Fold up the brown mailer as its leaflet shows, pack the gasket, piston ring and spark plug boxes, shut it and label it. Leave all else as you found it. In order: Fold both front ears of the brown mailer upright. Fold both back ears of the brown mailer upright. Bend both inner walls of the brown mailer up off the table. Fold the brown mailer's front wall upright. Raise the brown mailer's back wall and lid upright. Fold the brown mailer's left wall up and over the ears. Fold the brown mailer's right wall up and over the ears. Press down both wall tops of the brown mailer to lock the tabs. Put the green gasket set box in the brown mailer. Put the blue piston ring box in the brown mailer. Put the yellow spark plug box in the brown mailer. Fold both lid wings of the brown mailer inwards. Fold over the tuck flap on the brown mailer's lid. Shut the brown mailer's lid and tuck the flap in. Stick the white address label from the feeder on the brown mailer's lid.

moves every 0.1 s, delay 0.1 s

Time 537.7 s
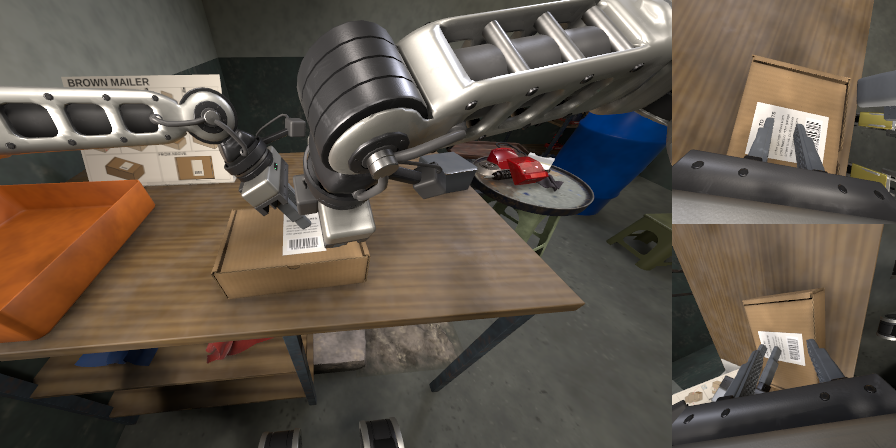C542 R500556314489586550522551417062e576505303 L485570329549587510515503401028e400514282 E495542

R548498510491491497506 L502501480
R548498511491491496500e545513474 L502507489
R548498511491491496506e538511473 L501512498
R548497511491491496500e532511474 L500514501
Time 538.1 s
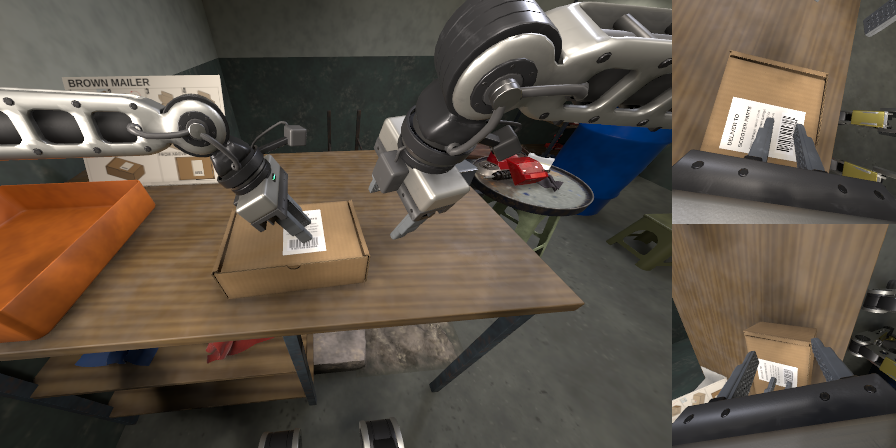C542 R521556319487593535536538415074e600512293 L486571322549587510515503401028e398513280 E495542

R545498509491492497500 L500513502
R528499505494495498500 L499508501
R509500502 L499506501
L499494500
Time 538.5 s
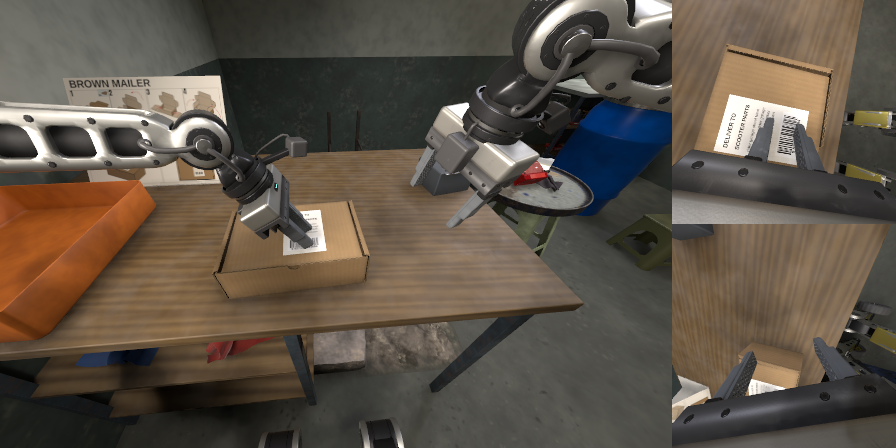C542 R539555323487597523546526415080e611517284 L486574322549586510515503401029e398515281 E495542

L497480499500500501505
L489471497e492487488
L477473494500500500512
L462479491
